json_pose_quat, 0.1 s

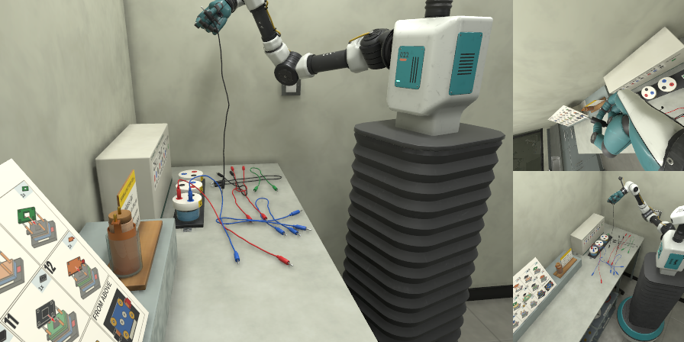R 507 -358 584, 34 94 -9, 68 -31 -66, 0, tips 17 35 107, 19 55 109, 7 45 62, -10 44 56, -22 42 51. Base. Camera 896 735 512, -42 -85 -33, -90 45 0
{"arm": {"position": [0.507, -0.358, 0.584], "rotation": [0.558, -0.716, -0.183, -0.377], "gripper": 0.000, "thumb": [0.017, 0.035, 0.107], "index": [0.019, 0.055, 0.109], "middle": [0.007, 0.045, 0.062], "ring": [-0.010, 0.044, 0.056], "little": [-0.022, 0.042, 0.051]}, "base": [0.000, 0.000, 0.000]}

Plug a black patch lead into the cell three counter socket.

{"arm": {"thumb": [0.019, 0.047, 0.101], "index": [0.022, 0.042, 0.100], "little": [-0.022, 0.042, 0.050]}}
